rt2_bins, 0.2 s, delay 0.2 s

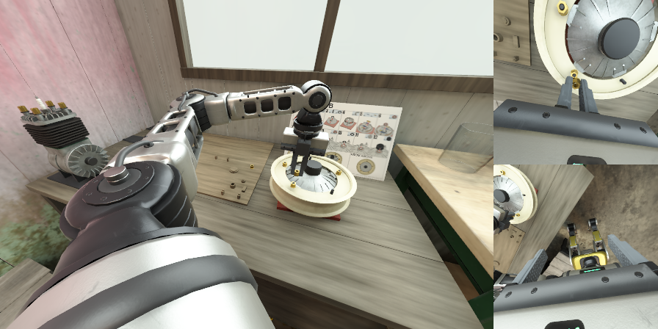R 340 25 488, 0 0 -100, 0 -100 0, 110. L 414 340 157, -1 1 -100, 64 -77 -1, 13. Base. Head 60 35. Camera 85 76 451, 42 71 -57, 86 -51 0

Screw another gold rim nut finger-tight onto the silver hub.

0 128 128 128 128 128 128 0 149 105 127 128 127 155 255 128 128 128 128 128
